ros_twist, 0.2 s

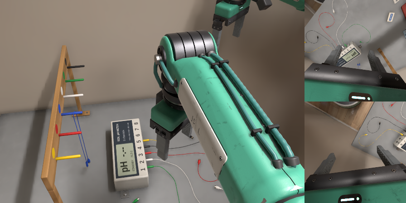R 500 26 1095, 0 0 -100, 0 100 0, 110. L 376 413 1078, 3 1 -100, -3 100 1, 70. Camera 168 702 1519, 50 -53 -68, -73 -68 0

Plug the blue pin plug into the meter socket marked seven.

right_twist: {linear: {x: 0.002, y: 0.001, z: 0.001}, angular: {x: 0.00, y: 0.00, z: 0.00}}
right_gripper: {position: 0.110}
left_twist: {linear: {x: 0.081, y: 0.061, z: -0.146}, angular: {x: 0.20, y: -0.57, z: 0.58}}
left_gripper: {position: 0.030}
